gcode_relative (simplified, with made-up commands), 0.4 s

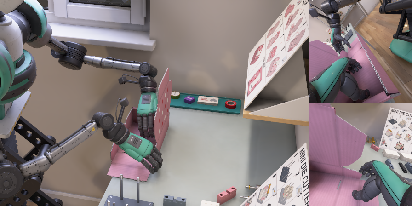R 484 -65 834, 17 37 -91, 91 -41 0, 59, tips 15 12 124, 21 85 126, 4 86 126, -12 86 121, -27 87 109. L 479 146 818, 16 -4 -99, 16 99 -2, 68, tips 15 -5 124, 21 -89 125, 4 -87 125, -12 -87 122, -27 -87 110. Base. Camera 504 -1256 1704, 0 88 -48, 100 1 2

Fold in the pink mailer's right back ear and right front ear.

T1 G91 G1 X-33.5 Y23.8 Z-0.7 A0.0 B0.0 C0.0 S59.5
T1 M100 (thumb) 0.0 -3.6 -0.1
T2 G91 G1 X0.0 Y0.0 Z0.0 A0.0 B0.0 C0.0 S52.4
T2 M100 (thumb) -0.8 -4.7 0.5
T2 M100 (index) -0.5 -3.2 0.0
